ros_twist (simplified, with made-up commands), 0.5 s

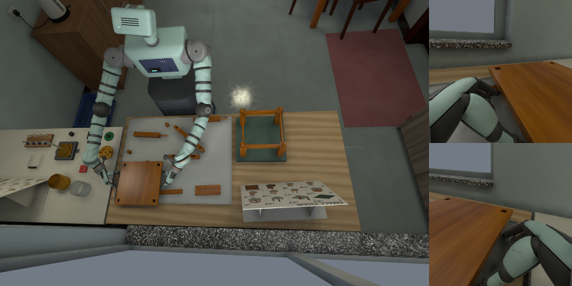R 692 -276 800, -1 66 -75, 100 1 0, 61, tips 13 -11 103, 13 89 104, 5 37 62. L 690 -11 799, 1 -74 -67, -100 -1 0, 60, tips 12 10 103, 13 -88 104, 5 -37 63. Base. Camera 947 444 2007, -37 -12 -92, -3 99 -12

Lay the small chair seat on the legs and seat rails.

right_twist: {linear: {x: 0.000, y: 0.010, z: -0.010}, angular: {x: 0.00, y: 0.00, z: 0.00}}
right_gripper: {position: 0.061}
right_thumb: {thumb_x: 0.000, thumb_y: 0.000, thumb_z: 0.000}
right_index: {index_x: 0.000, index_y: 0.000, index_z: 0.000}
right_middle: {middle_x: 0.000, middle_y: 0.000, middle_z: 0.000}
left_twist: {linear: {x: 0.001, y: -0.012, z: -0.007}, angular: {x: 0.00, y: 0.00, z: 0.00}}
left_gripper: {position: 0.061}
left_thumb: {thumb_x: 0.000, thumb_y: 0.000, thumb_z: 0.000}
left_index: {index_x: 0.000, index_y: 0.000, index_z: 0.000}
left_middle: {middle_x: 0.000, middle_y: 0.000, middle_z: 0.000}
cmd_vel: {linear: {x: 0.000, y: 0.000}, angular: {z: 0.000}}
